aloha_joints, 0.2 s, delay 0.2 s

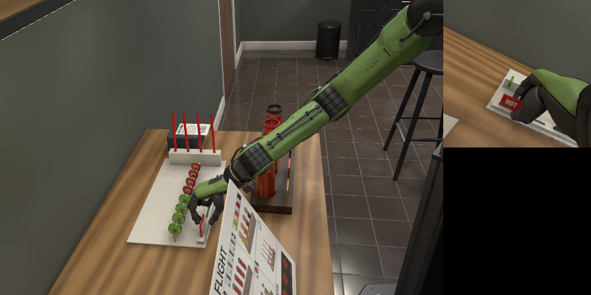R joints 2 37 77 -48 71, 494 -516 889, 25 -3 -97, 52 -84 16, 21, tips 12 29 124, 21 65 125, 3 65 126, -10 40 66. Torso joints 850. Base. Camera 1029 88 1644, -60 -58 -55, -67 74 -6
[0.029, 0.651, 1.350, -0.841, 1.237, 0.21, 0.012, 0.029, 0.124, 0.021, 0.065, 0.125, 0.003, 0.065, 0.126, -0.010, 0.040, 0.066, 0.850, 0.000, 0.000, 0.000]

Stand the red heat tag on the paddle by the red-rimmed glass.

[0.030, 0.652, 1.351, -0.843, 1.237, 0.09, 0.012, 0.037, 0.124, 0.021, 0.059, 0.123, 0.003, 0.061, 0.126, -0.010, 0.040, 0.066, 0.850, 0.000, 0.000, 0.000]
